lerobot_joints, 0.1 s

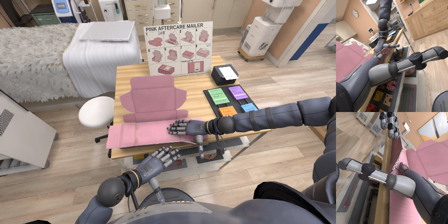R joints 76 57 -126 112 26 -6 23, 409 -161 844, 21 9 -97, 26 95 14, 96, tips 123 4 33, 25 150 87, 3 160 93, -19 147 94, -39 123 85. L joints -26 21 -33 136 23 -52 -21, 248 -4 888, 10 -29 -95, -55 78 -29, 96, tips 122 -1 31, 27 -144 97, 5 -153 101, -23 -145 96, -39 -123 85. Torso joints 780. Base. Head -8 54. Camera 119 -11 1482, 58 -8 -81, -14 -99 0
{"right_j1.pos": 76.3, "right_j2.pos": 57.1, "right_j3.pos": -125.8, "right_j4.pos": 111.9, "right_j5.pos": 25.5, "right_j6.pos": -6.0, "right_j7.pos": 23.4, "right_grip.pos": 100, "right_thumb_x.pos": 122.7, "right_thumb_y.pos": 4.1, "right_thumb_z.pos": 33.4, "right_index_x.pos": 25.0, "right_index_y.pos": 150.5, "right_index_z.pos": 87.1, "right_middle_x.pos": 3.3, "right_middle_y.pos": 160.5, "right_middle_z.pos": 92.6, "right_ring_x.pos": -18.8, "right_ring_y.pos": 147.3, "right_ring_z.pos": 94.0, "right_little_x.pos": -39.4, "right_little_y.pos": 123.3, "right_little_z.pos": 85.1, "left_j1.pos": -26.5, "left_j2.pos": 21.0, "left_j3.pos": -32.9, "left_j4.pos": 135.9, "left_j5.pos": 23.2, "left_j6.pos": -52.4, "left_j7.pos": -20.6, "left_grip.pos": 100, "left_thumb_x.pos": 122.0, "left_thumb_y.pos": -1.1, "left_thumb_z.pos": 30.9, "left_index_x.pos": 26.6, "left_index_y.pos": -143.6, "left_index_z.pos": 97.0, "left_middle_x.pos": 4.6, "left_middle_y.pos": -153.3, "left_middle_z.pos": 101.4, "left_ring_x.pos": -23.0, "left_ring_y.pos": -145.1, "left_ring_z.pos": 96.0, "left_little_x.pos": -39.1, "left_little_y.pos": -122.8, "left_little_z.pos": 85.3, "t1.pos": 779.7, "forward.pos": 0.0, "left.pos": 0.0, "turn_left.pos": 0.0, "pan.pos": -8.1, "tilt.pos": 54.1}

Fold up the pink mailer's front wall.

{"right_j1.pos": 78.1, "right_j2.pos": 54.4, "right_j3.pos": -128.3, "right_j4.pos": 111.6, "right_j5.pos": 26.9, "right_j6.pos": -9.9, "right_j7.pos": 23.7, "right_grip.pos": 100, "right_thumb_x.pos": 122.3, "right_thumb_y.pos": 0.7, "right_thumb_z.pos": 31.5, "right_index_x.pos": 32.0, "right_index_y.pos": 146.5, "right_index_z.pos": 93.1, "right_middle_x.pos": 5.3, "right_middle_y.pos": 151.5, "right_middle_z.pos": 104.6, "right_ring_x.pos": -15.8, "right_ring_y.pos": 140.3, "right_ring_z.pos": 102.0, "right_little_x.pos": -40.3, "right_little_y.pos": 123.6, "right_little_z.pos": 83.7, "left_j1.pos": -29.3, "left_j2.pos": 22.7, "left_j3.pos": -32.7, "left_j4.pos": 135.2, "left_j5.pos": 24.4, "left_j6.pos": -45.9, "left_j7.pos": -22.0, "left_grip.pos": 100, "left_thumb_x.pos": 122.0, "left_thumb_y.pos": -1.0, "left_thumb_z.pos": 31.0, "left_index_x.pos": 26.6, "left_index_y.pos": -143.6, "left_index_z.pos": 97.0, "left_middle_x.pos": 4.6, "left_middle_y.pos": -153.7, "left_middle_z.pos": 101.1, "left_ring_x.pos": -17.8, "left_ring_y.pos": -145.1, "left_ring_z.pos": 97.6, "left_little_x.pos": -37.1, "left_little_y.pos": -123.0, "left_little_z.pos": 85.6, "t1.pos": 779.2, "forward.pos": -0.1, "left.pos": 0.0, "turn_left.pos": 0.0, "pan.pos": -8.1, "tilt.pos": 54.1}
